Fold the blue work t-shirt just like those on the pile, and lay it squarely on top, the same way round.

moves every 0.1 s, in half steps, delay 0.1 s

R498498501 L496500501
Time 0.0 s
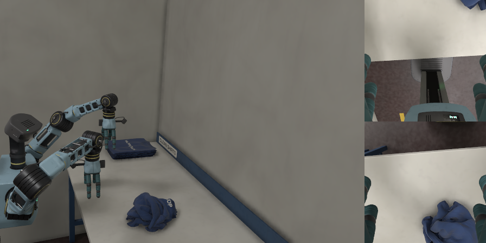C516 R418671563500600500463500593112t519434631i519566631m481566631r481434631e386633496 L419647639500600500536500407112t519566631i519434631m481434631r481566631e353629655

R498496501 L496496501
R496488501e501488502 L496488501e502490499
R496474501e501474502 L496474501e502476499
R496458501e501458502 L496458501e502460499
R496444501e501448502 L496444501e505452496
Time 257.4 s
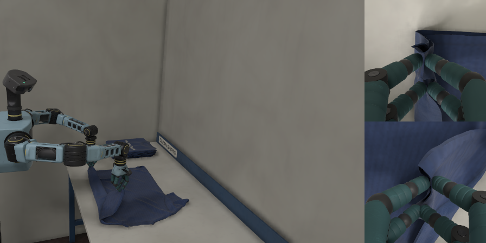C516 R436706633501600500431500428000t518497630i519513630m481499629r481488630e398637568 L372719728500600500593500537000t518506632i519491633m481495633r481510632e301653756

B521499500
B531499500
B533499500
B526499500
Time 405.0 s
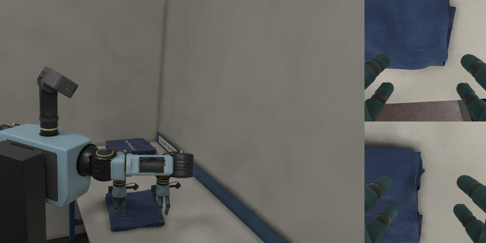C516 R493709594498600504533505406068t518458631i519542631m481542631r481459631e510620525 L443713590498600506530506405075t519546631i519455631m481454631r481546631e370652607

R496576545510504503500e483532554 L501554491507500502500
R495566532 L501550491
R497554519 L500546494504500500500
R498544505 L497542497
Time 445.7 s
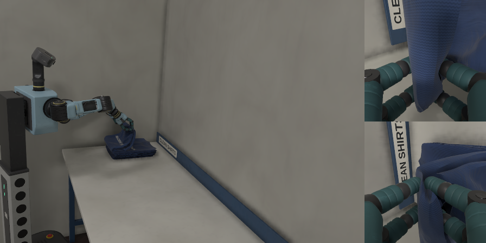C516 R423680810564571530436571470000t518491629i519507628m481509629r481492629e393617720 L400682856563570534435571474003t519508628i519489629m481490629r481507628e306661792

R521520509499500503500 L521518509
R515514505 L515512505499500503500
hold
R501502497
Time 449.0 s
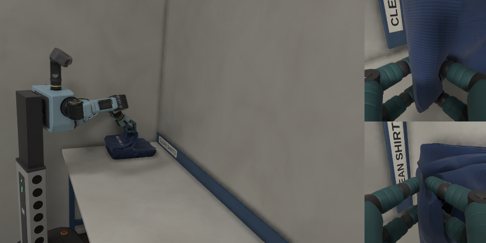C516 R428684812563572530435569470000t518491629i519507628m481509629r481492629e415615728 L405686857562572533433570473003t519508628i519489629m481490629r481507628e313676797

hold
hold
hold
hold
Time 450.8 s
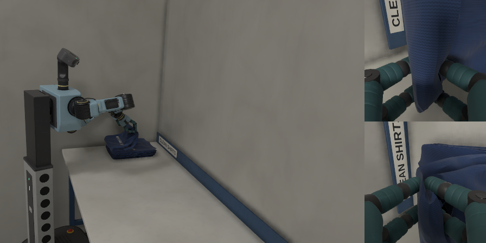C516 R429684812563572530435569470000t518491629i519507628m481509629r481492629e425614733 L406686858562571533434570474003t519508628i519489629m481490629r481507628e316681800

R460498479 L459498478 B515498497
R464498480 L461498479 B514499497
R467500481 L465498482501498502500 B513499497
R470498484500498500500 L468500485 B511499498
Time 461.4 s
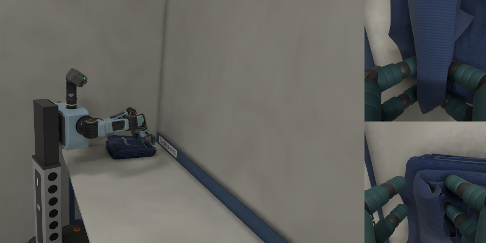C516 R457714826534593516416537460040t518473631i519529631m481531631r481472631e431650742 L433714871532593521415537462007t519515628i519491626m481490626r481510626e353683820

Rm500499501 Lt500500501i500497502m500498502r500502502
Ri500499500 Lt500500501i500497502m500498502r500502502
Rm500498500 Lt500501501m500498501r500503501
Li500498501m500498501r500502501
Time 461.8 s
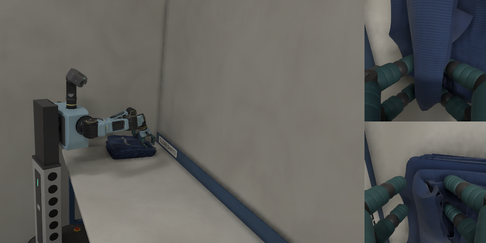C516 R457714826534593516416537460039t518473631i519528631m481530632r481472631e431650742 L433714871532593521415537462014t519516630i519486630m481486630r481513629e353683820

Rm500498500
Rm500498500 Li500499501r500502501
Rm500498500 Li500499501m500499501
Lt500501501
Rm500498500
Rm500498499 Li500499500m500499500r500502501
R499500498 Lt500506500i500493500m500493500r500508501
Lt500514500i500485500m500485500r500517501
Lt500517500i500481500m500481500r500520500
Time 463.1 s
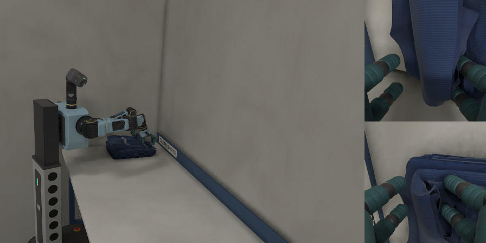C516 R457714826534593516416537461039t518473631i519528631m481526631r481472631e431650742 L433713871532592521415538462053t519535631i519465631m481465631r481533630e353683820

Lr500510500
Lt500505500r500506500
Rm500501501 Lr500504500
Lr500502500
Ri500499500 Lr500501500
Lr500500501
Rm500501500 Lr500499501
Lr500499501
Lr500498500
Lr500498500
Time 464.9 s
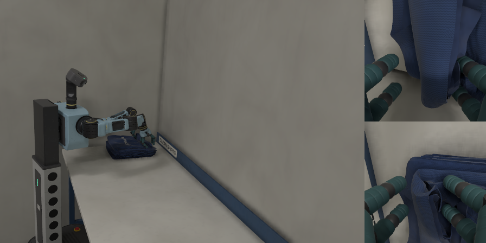C516 R457714826534593516416537461038t518473631i519527631m481527631r481472631e431650742 L433713871532593520415537462056t518537632i519464631m481464631r481536631e353683820

R503498501 L507494502
R505498502500500496500 L510494503501500497500t500502500
R510498503502500495500 L512498504502500495500t500498499i500504500m500504500r500495500
R510500503502500495500m500500501 L515498505t500493499i500510499m500510499r500490499
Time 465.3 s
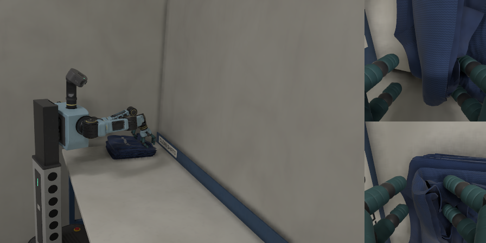C516 R458714827535592516417538460038t518473631i519527631m481528631r481472631e430650743 L435712872532593520415538462059t518540632i519464631m481464631r481535631e354681820

R510500503502500495500 L515498505502500495500t500488498i500517497m500517497r500483497
R510500503502500495500m500499500 L515498505502500495500t500488498i500516497m500516497r500485497
R512498502503500492500 L515498505502500495500t500492499i500510498m500510498r500491498
R512500502503500492500m500498500 L515498505504500494500t500495500i500504500m500504500r500496500
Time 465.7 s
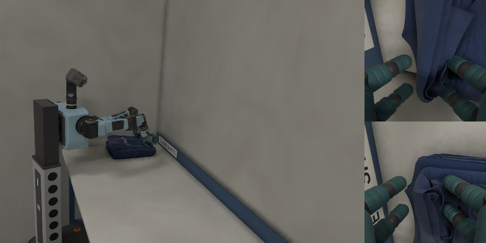C516 R460714828537591517418541461038t518473631i519527631m481528632r481472631e429650743 L437712873534591521416540463031t518527629i519480629m481480628r481520629e355679821

R512498502503500492500 L515498505i500500501m500500501r500500501
R510500503504500494500 L513498506504500494500t500499501i500499502m500499502
R510498503504500494500m500499500 L513498506502502495500i500498502m500498502
R510498503502500495500 L513498506502502495500r500501501
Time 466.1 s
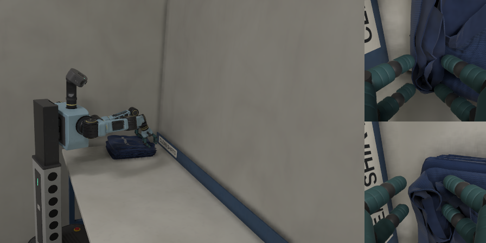C516 R462714829541589519419545462038t518473631i519527631m481527632r481472631e429650743 L440712874537590523417543464027t518524630i519481630m481481629r481519629e356677821

R512498504502500495500 L513498506502500495500
R510498505502500495500m500499499 L513498506503500492500r500501501
R510498503503500492500 L512498504
R510498503 L512498504503500492500
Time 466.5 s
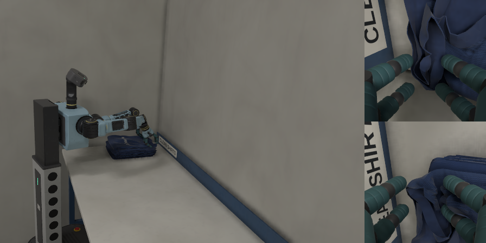C516 R464713830543588520420547462038t518473631i519527631m481527631r481472631e429650744 L443712875540589524419546464029t518524630i519480631m481480631r481520630e357675821

R510498503503500492500 L512498504
R510498503 L512496504504500494500i500499500m500499500
R510498503504500494500m500501501 L513496506504500494500t500510501i500486501m500486501r500514501
R510498503502500495500 L512496504504500494500t500512501i500484501m500484501r500516501
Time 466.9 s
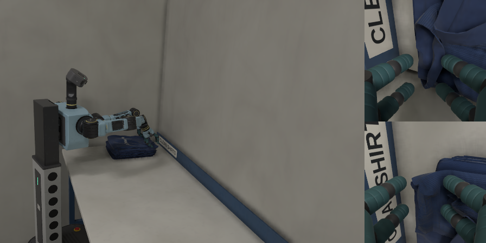C516 R466713830546586521422551463038t518473631i519527631m481526631r481472631e428651744 L445712877542587525420549465030t518525631i519479631m481479631r481520631e357674821

R506498500502500495500 L507498502i500487500m500487500r500514500
R502498499
L499498498
hold
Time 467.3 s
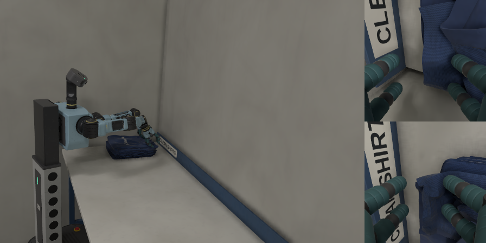C516 R467713831548585522423553464038t518473631i519527631m481527632r481472631e428651744 L447712877544586526421551466055t518536631i519465631m481465631r481535631e358672821

hold
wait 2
R499490496 L497488497
R499480496 L497478497
R499470496 L498470494
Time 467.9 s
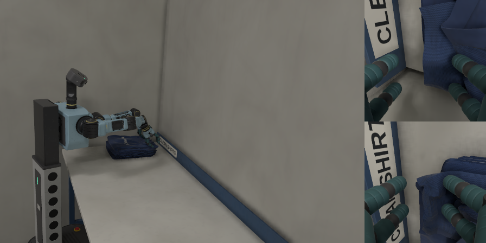C516 R467713831548585522423553464038t518473631i519527631m481527632r481472631e428651744 L447712877544586526421551466056t518536631i519464631m481464631r481536631e358672821

R499468496 L498468494
R499466496 L498468494
R499468496 L498470494
L496478495
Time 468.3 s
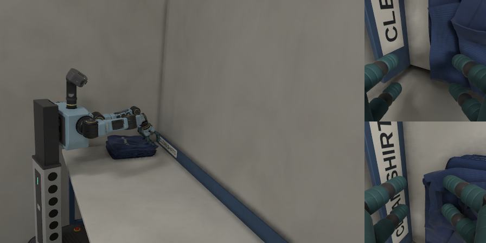C516 R467708831548585522423553464038t518473631i519527631m481527632r481472631e429648744 L447707877544586526421551466056t518536631i519464631m481464631r481536631e358671822

R497486499 L497486497
hold
hold
hold
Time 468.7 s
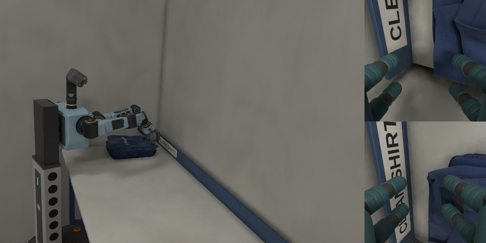C516 R467706831548585522423553464038t518473631i519527631m481527632r481472631e429647744 L447705877544586526421551466056t518536631i519464631m481464631r481536631e359670822

R499498496
R491490488500500504500t500489500i500512500m500512500r500489500 L493494494499500498500t500512500i500488500m500488500r500512500
R480476476495500510500t500477500i500524500m500523500r500477500 L486486486500500496500t500524500i500476500m500476500r500524500
R471462464492500518500t500467500i500534500m500534500r500467500 L477478481500500494500t500524500i500475501m500475501r500525501
R463454456491500521500t500474500i500527500m500528500r500473500 L474472478499500492500i500479500m500479500r500520500
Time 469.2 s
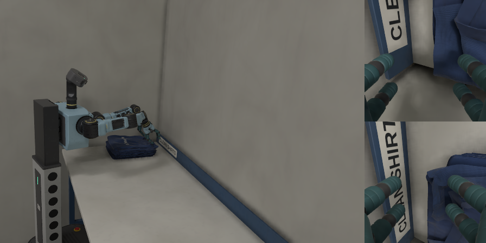C516 R466705830547586522422551463058t518462632i519536632m481536632r481464632e430646743 L447704877545586526421552466077t518547632i519455632m481455632r481546632e358672822

R463452455490498523500i500519499m500520499r500481499 L472470477499500492500t500509499i500488499r500511499
R460452453490498523500t500493499m500509498 L472472477499500492500
R460452453488500524500 L472472477499500492500
R460452453488500524500 L474472478499500492500
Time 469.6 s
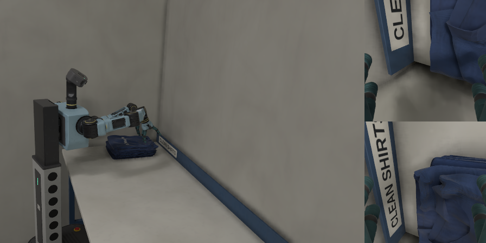C516 R460697824536591518418540461112t518436632i519564632m481565632r481436632e434641737 L443699873549583526424555466112t518565631i519434631m481434632r481565631e355680820

R460450453488500524500 L474472478
R460450453488500524500 L474472478500502494500
R458448454490500523500 L474474478500502494500
R456446455489500521500 L474480478
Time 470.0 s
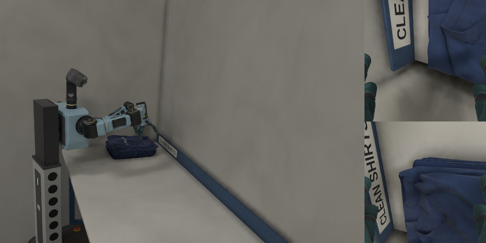C516 R454690816525596512413527459112t518434631i519566631m481566631r481434631e437638733 L439695870552581526426558466112t518566631i519434631m481434631r481566631e353685819

R455444456491500521500 L476482477499500498500
R455442456490500519500 L476486477
R455440456490500519500 L478486477
R454440454490500519500 L478488477
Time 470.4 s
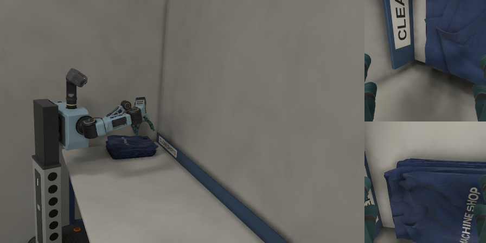C516 R447681810514599508411516457112t518434631i519566631m481566631r481434631e438634729 L435692867554580525427559466112t518566631i519434631m481434631r481566631e351688817

R454440454490500519500 L479488478
R454440454490500519500 L479488478
R463450461491500514500 L480490482
R475466475
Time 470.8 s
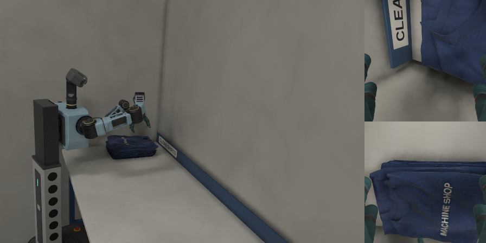C516 R440672802504600503410505457112t518434631i519566631m481566631r481434631e439631725 L432690863554581525427559466112t518566631i519434631m481434631r481566631e350691816

R487484488496500506500
hold
hold
hold
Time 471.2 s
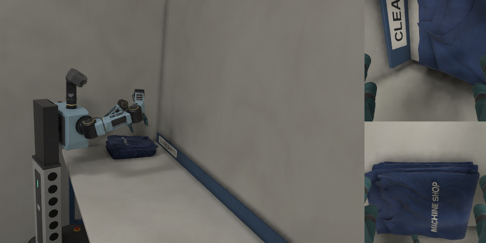C516 R437668799500600500410500457112t518434631i519566631m481566631r481434631e439629724 L430690862554581525427559466112t518566631i519434631m481434631r481566631e349691816

hold
R499490496e498488501 L497488497e503490501
R499474498e498472501 L497472499e503474501
R499454498e497456503 L499452498e503456503
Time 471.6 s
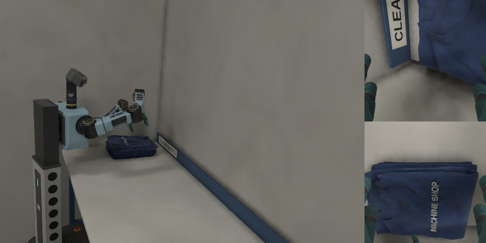C516 R437667799500600500410500457112t518434631i519566631m481566631r481434631e439629724 L430689862553581525427559465112t518566631i519434631m481434631r481566631e349691816

R497438499e495446504 L499436498e506442504
R497436497e497444503 L499436498e503440503
R497438499e497444503 L497438499e503440501
R497442499e499446503 L497442499e500442500
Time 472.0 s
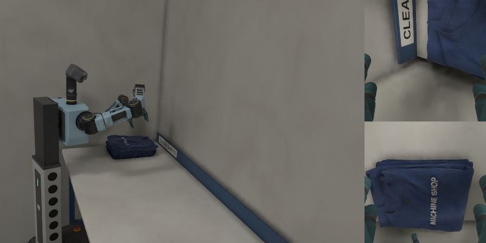C516 R437658799499600500410500457112t518434631i519566631m481566631r481434631e439621724 L430679862554581525427559466112t518566631i519434631m481434631r481566631e350684816

R497450499e501448502 L497450499e497446499
R497466499e503460501 L497466499e497458497
Le497476499
hold
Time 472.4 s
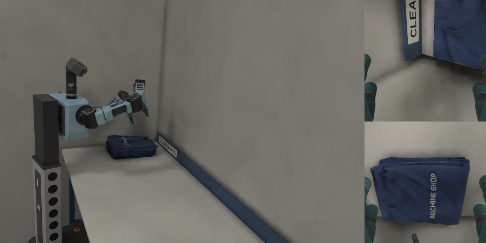C516 R437651799500600500410500457112t518434631i519566631m481566631r481434631e439612724 L430672862554581525427559465112t518566631i519434631m481434631r481566631e349675816

hold
hold
B501501494
B503504479
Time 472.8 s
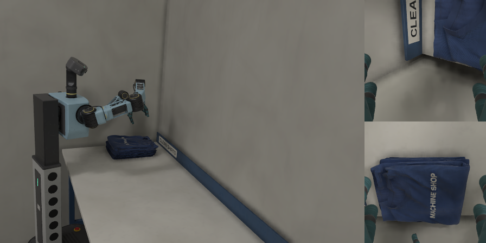C516 R437651800499600500410500457112t518434631i519566631m481566631r481434631e439611724 L430672862553581525427559466112t518566631i519434631m481434631r481566631e349674816

B505508461
B507511447
R499500498 B509512438
B510513436
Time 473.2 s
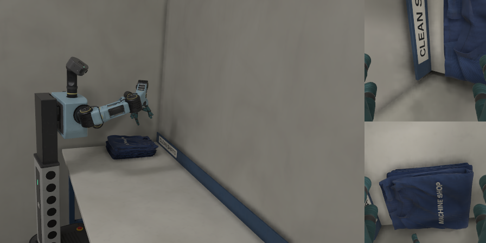C516 R444651790500600500405500468112t518434631i519566631m481566631r481434631e438611717 L446672853556581518423559475112t518566631i519434631m481434631r481566631e357674817

L499498496 B509512442
B506509453
B504506469
B502503486
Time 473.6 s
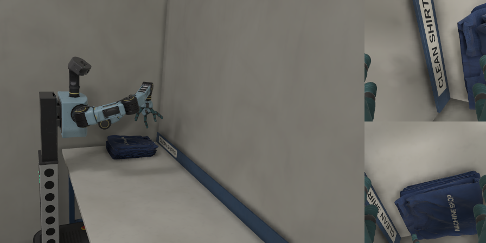C516 R452651777499600500401499484112t518434631i519566631m481566631r481434631e434611705 L464672839558581509420559487112t518566631i519434631m481434631r481566631e372674817

hold
hold
R501518508504496499500 L490516506497496508500t500493500i500507500m500507500r500493500 B500500500
R504536516506490500500 L483532511496490517500t500488500i500512500m500512500r500488500
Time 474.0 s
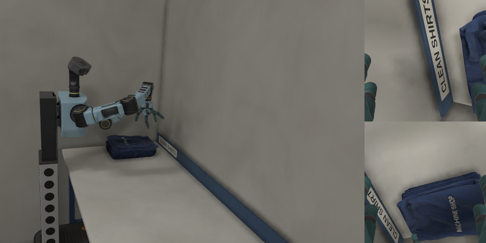C516 R453651776500600500401500485112t518434631i519566631m481566631r481434631e434611703 L465672837558581508420559488112t518566631i519434631m481434631r481565631e374674817

R507552523509486501500 L477546518494486524500t500488500i500511500r500488500
R507558528511486500500 L476550520493486526500t500489499i500511499m500510499r500489499
R507558529512486497500 L474552521491486527500t500489500i500511500m500510500r500489500
R507558528512486497500 L473552519491486527500t500488500i500511500m500510500r500489500
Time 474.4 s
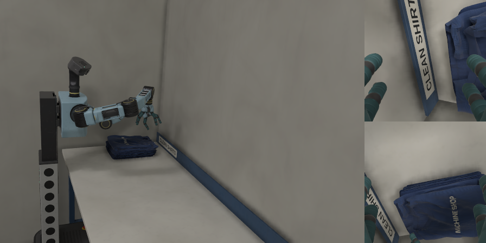C516 R454659779499600505402500478112t518434631i519566631m481566631r481434631e434615703 L462679840548588509415548481086t518550631i519448631m481447631r481551631e374674817

R507558528512486497500 L471552520491484527500t500488500i500512500m500511500r500488500
R507560528511484500500 L471552520493484526500t500488500i500511500m500510500r500488500
R507560528511484500500 L474554521493484526500t500488500i500511500m500510500r500488500
R507560528511484500500 L474554521493486526500t500488500i500512500m500511500r500488500
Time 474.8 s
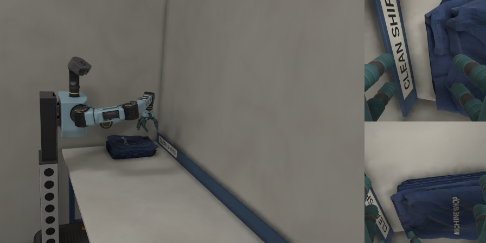C516 R456668784499599511405502470112t518434631i519566631m481566631r481434631e435620705 L457688843533594508411534471059t518535631i519461631m481459632r481538631e374673818

R507558528512486497500 L474554521491486527500t500488500i500512500m500511500r500488500
R508558527512486497500 L473552519491486527500t500495500i500512500m500512500r500489500
R508558527512486497500 L473552519491484527500t500496500i500506500m500511500r500494500
R506556526511486500500 L473550519493486526500i500505500m500506500r500496500
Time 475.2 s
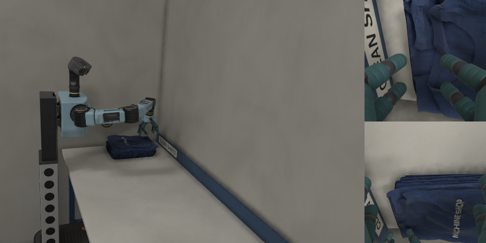C516 R457678789498599516407505462112t518434631i519566631m481566631r481434631e436625706 L453697847518598506409519463034t518524631i519474632m481472632r481525631e375671820

R503540518508490499500 L480536514497490519500i500503499m500503499r500497499
R502522510 Lt500494499i500509498m500507498r500491498
Lt500499500i500501500m500502500r500499500
Lt500501500m500501500
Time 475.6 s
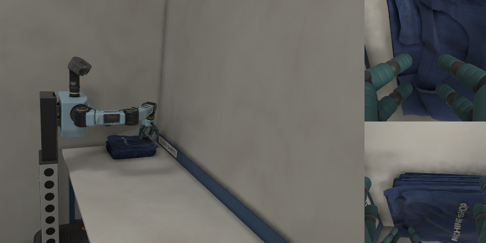C516 R458684792498598520410506458112t518434631i519566631m481566631r481434631e436630708 L450703849508600504410509458024t518520631i519480631m481478631r481519630e376669821

hold
hold
L499510503499504503500t500501500m500499500r500502500
L498520507497508503500t500501500i500499500r500502500
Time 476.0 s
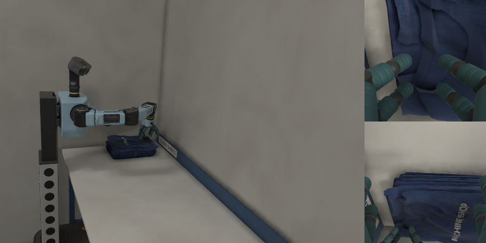C516 R458684792498598520410507458112t518434631i519566631m481566631r481434631e436630708 L450703849508600504410509458028t518522631i519478631m481478631r481521631e376669821

L498530512498512505500m500499500
L499532513498514505500
L499534513498514505500
L498534512498514505500
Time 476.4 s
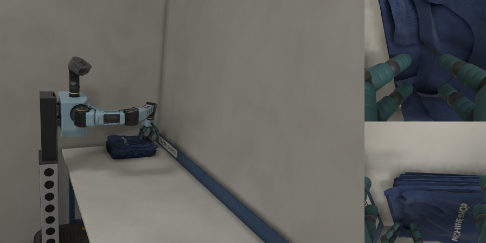C516 R458684792498598520410507458112t518434631i519566631m481566631r481434631e436630708 L450708851505600502407506463030t518523631i519477631m481477631r481523631e377668823

L497530508
L495526504
L496522501
L496520500
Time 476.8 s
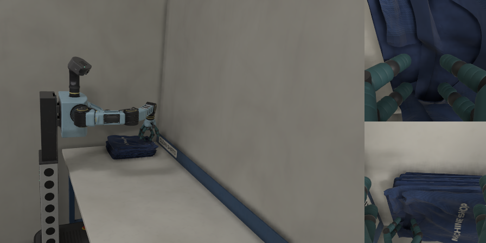C516 R458684792498598520410507458112t518434631i519566631m481566631r481434631e436630708 L450713852503600501405503468030t518523631i519477631m481477631r481523631e377666824

L497520499
L497520497
L497514497
hold
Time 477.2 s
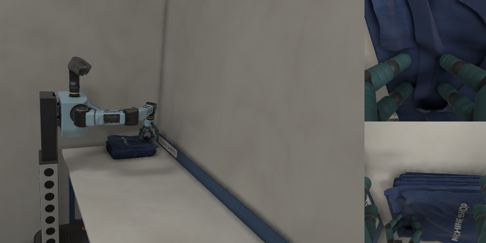C516 R458684792498598520410507458112t518434631i519566631m481566631r481434631e436630708 L450717852503600501405503468030t518523631i519477631m481477631r481523631e377666824

hold
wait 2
Lt500495500i500506500m500505500r500495500
hold
Lt500495500m500505500r500495500
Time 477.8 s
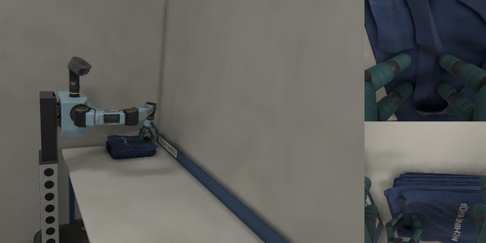C516 R458684792498598520410507458112t518434631i519566631m481566631r481434631e436630708 L450717852503600501405503468028t518522631i519478631m481478631r481522631e377667824

Lt500495500i500506500m500505500r500495500
Lt500495500i500506500m500505500r500495500
Lt500495500i500506500m500505500r500495500
Lt500495500i500506500m500505500r500495500
